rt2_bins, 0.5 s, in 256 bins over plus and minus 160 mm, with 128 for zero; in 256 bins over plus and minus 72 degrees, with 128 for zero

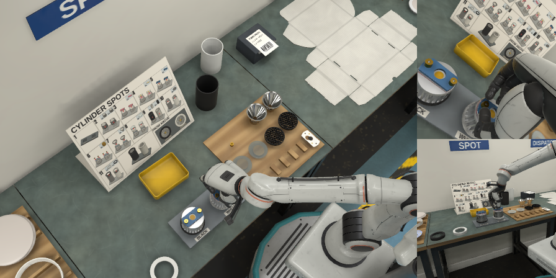R 490 217 89, -2 -1 -100, 100 -6 -2, 7, tips 24 46 154, 25 87 157, 8 61 105, -14 57 94, -31 55 85. Base. Camera 214 678 1566, 26 -36 -89, -76 -65 4

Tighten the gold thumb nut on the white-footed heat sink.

0 129 128 129 128 128 173 241 128 128 128 128 128 128 128 128 128 128 128 128 128 128 128 128 128 128
